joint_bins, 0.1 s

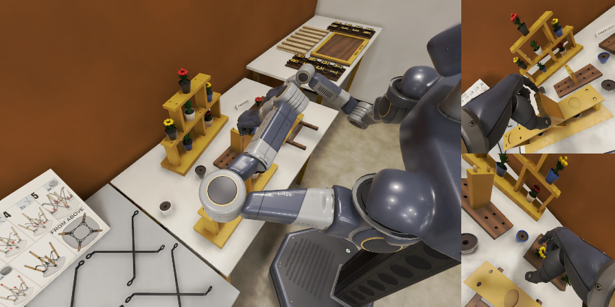R joints 64 49 -58 90 48 -77 -6, 540 -348 136, -1 0 -100, 98 17 -1, 49, tips 15 3 125, 15 91 126, 6 43 74, -10 40 66, -21 39 60. L joints 21 94 -76 108 59 -96 80, 464 14 294, 3 -3 -100, -100 4 -3, 45, tips 16 -5 124, 15 -85 126, 7 -44 63, -10 -43 56, -22 -42 51. Torso joints 520. Base. Camera 202 530 846, 37 -55 -74, -84 -54 -2

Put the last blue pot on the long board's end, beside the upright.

118 130 127 116 127 137 127 132 128 128 128 128 128 128 128 128 128 128 128 128 128 128 128 129 131 133 123 132 128 121 137 128 127 128 128 128 128 128 128 129 128 128 129 128 128 129 128 128 128 128
